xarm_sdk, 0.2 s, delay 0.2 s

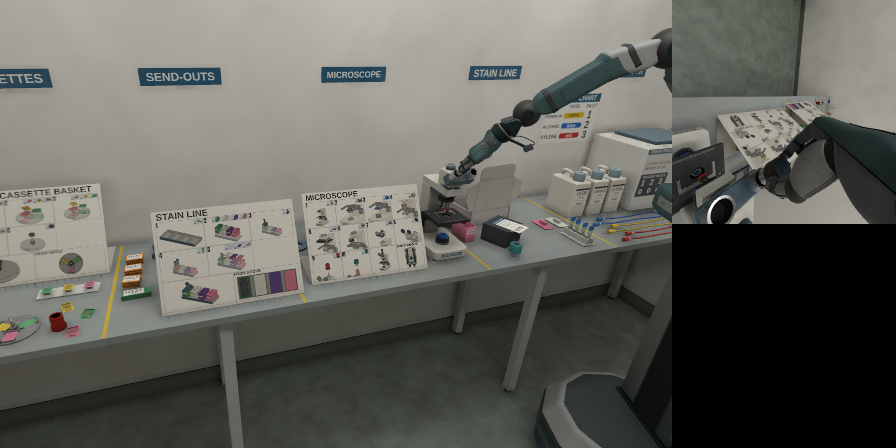R 690 -193 372, 26 -66 -71, 76 59 -27, 13, tips 15 27 124, 16 66 126, 6 45 64. Base. Camera 1105 1143 796, 0 -90 -43, -100 -1 3
arm.set_servo_cartesian([690.0, -193.3, 371.6, -159.2, 41.0, 141.4])
arm.set_gripper_position(119)
arm.move_thumb(15.0, 26.8, 124.3)
arm.move_index(15.5, 65.8, 125.5)
arm.move_middle(6.2, 44.5, 63.6)
base.move(0.0, 0.0, 0.0)

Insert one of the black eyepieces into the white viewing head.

arm.set_servo_cartesian([692.7, -200.2, 365.2, -160.5, 41.9, 139.3])
arm.set_gripper_position(0)
arm.move_thumb(17.2, 51.0, 116.4)
arm.move_index(18.6, 42.8, 117.0)
arm.move_middle(6.2, 44.6, 63.5)
